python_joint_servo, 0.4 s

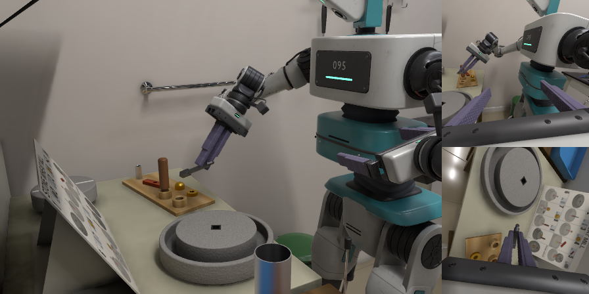R joints 56 38 -59 131 -142 98 -32, 480 -118 163, 60 11 -79, 76 22 61, 12. L joints -12 51 26 114 -38 103 -51, 247 236 264, -25 -95 -17, -93 19 30, 128. Torso joints 385. Base. Camera 808 795 476, -37 -89 -27, -92 39 -3
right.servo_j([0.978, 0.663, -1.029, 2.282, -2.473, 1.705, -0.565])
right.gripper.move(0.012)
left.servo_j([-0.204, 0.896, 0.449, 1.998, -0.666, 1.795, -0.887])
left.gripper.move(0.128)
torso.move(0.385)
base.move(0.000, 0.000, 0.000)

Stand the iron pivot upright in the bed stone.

right.servo_j([0.932, 0.644, -0.981, 2.285, -2.500, 1.724, 0.281])
right.gripper.move(0.000)
left.servo_j([-0.204, 0.896, 0.449, 1.999, -0.665, 1.795, -0.886])
